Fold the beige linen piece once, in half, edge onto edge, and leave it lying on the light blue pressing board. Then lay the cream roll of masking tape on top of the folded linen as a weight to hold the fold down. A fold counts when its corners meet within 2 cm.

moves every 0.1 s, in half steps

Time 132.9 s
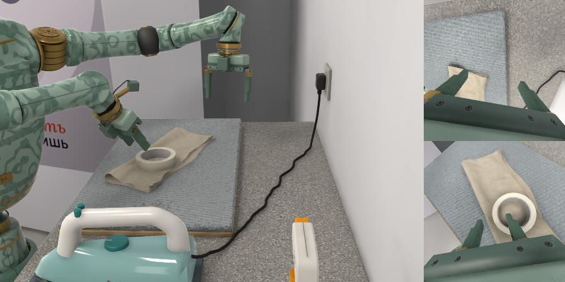C521 R447612533536582545578500437050e380564454 L508600583494599488591500459110e448562622

R426460500
R413470507500500502519
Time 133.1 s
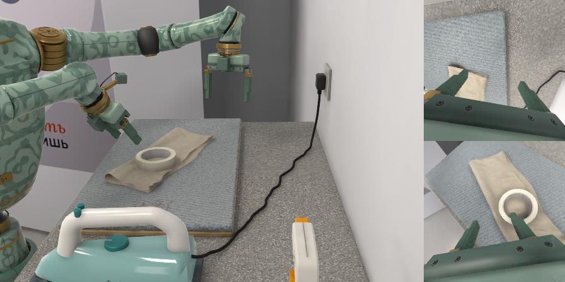C521 R440607533537582545578499437069e378562449 L508600583494599488591500459110e448562622

R407476510
R407480512500498502517
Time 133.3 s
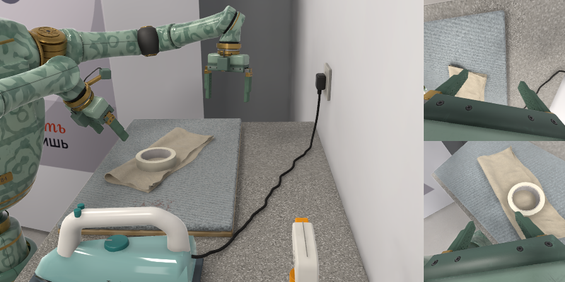C521 R430605534536582545578500437088e376560445 L508600583494599488591500459110e448562622

R413482513
R429486510500500502506
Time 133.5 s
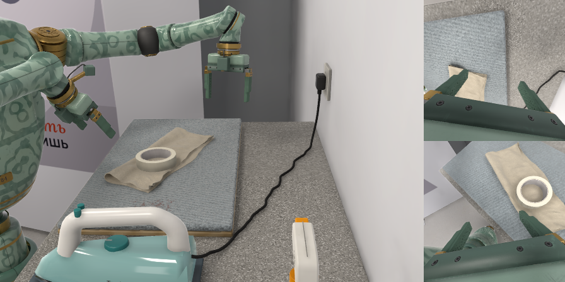C521 R421602535536582545578500438105e375558443 L508600583494599488591500459110e448562622

R451490508
R471494506
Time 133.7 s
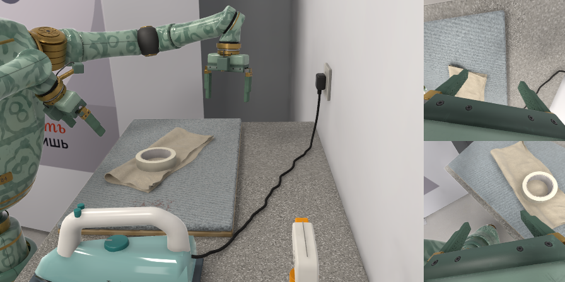C521 R416601536536582545578500437110e375557442 L508600583494599488591500459110e448562622

hold
hold
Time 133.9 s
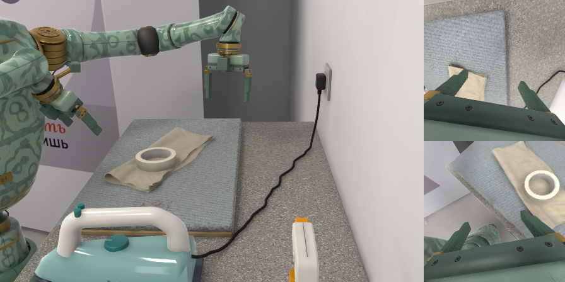C521 R414601536536582545578500437110e374557442 L508600583494599488591500458110e448562622

hold
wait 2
R498500502
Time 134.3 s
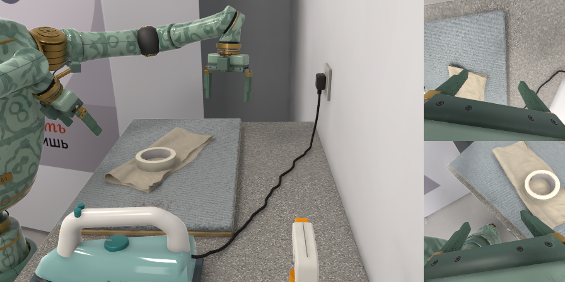C521 R414601536535582545578500438110e374557442 L508600583494599488591500458110e448562622

hold
hold
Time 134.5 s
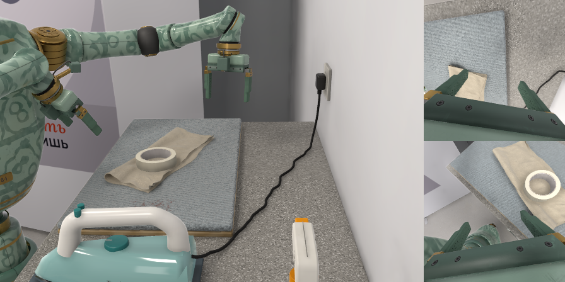C521 R414601537535582545578500438110e375557442 L508600583494599488591500459110e448562622

hold
hold
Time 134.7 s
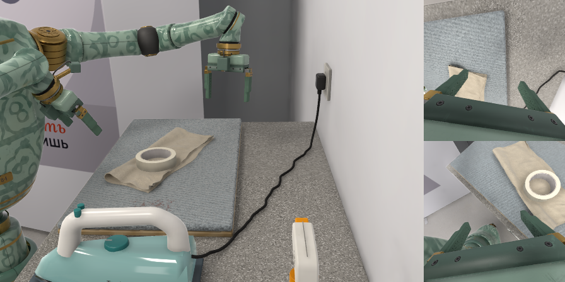C521 R414601537535582545578500438110e375557442 L508600583494599488591500459110e448562622

hold
hold
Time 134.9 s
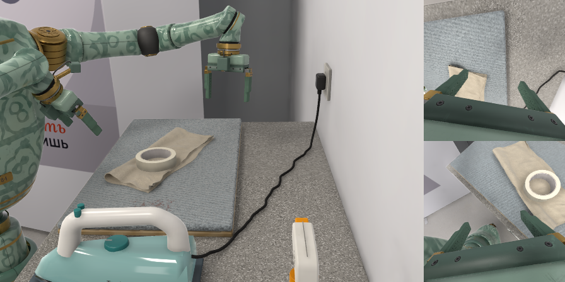C521 R414601537535582545578500438110e375557442 L508600583494599488591500459110e448562622

hold
hold
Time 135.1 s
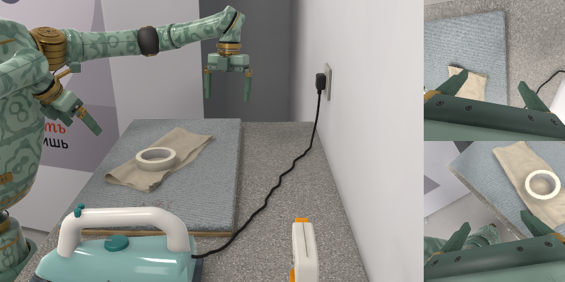C521 R414601537535582545578500438110e375557442 L508600583494599488591500459110e448562622

done
